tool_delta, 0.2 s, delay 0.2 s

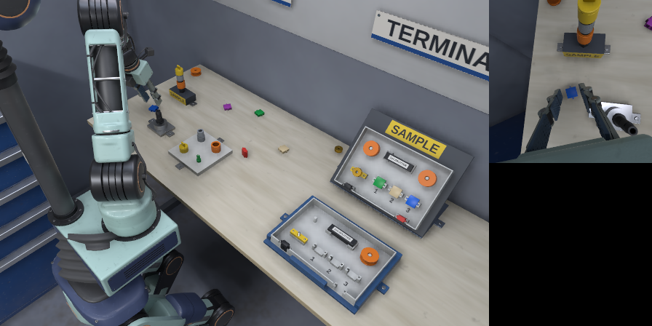R -350 852 1232, 15 94 32, 90 0 -43, 42. Base. Camera 905, -1 69 72, 100 1 0

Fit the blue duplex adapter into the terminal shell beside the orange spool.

R491499521500500499500 B500500500
